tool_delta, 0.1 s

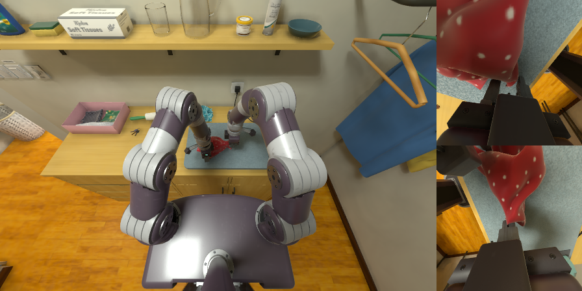R 77 676 435, 0 100 0, 0 0 100, 2. L -70 741 396, 0 100 0, 27 0 -96, 36. Base. Head 0 57. Camera 1679, 0 84 54, 100 0 0

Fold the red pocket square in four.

R500500500500500500501 L500500508500500500500 B500500500
